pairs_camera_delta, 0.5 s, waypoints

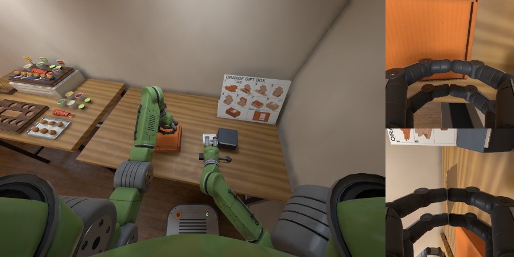R 91 66 679, 8 -53 84, -2 84 54, 0, tips 19 -8 130, 18 3 130, -18 4 129, -18 -8 131. L -131 16 729, 14 58 80, 99 -7 -12, 0, tips 18 7 131, 18 -5 131, -18 -6 131, -18 6 131. Base. Head 0 54. Camera 1612, 0 -58 -81

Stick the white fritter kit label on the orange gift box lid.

R: position x=-54 y=-14 z=-3 rotation rx=+0.1 ry=-1.8 rz=-2.7 grip=+1 thumb thumb_x=+0 thumb_y=+15 thumb_z=-12 index index_x=+0 index_y=-23 index_z=-19 middle middle_x=+0 middle_y=-20 middle_z=-17 ring ring_x=+0 ring_y=+26 ring_z=-21 | L: position x=-1 y=+0 z=+0 rotation rx=+0.1 ry=-0.1 rz=-0.1 thumb thumb_x=+0 thumb_y=-1 thumb_z=-1 index index_x=+0 index_y=+4 index_z=-2 middle middle_x=+0 middle_y=+4 middle_z=-3 ring ring_x=+0 ring_y=-4 ring_z=-3 | base forward=+0 left=+0 turn_left=+0.0
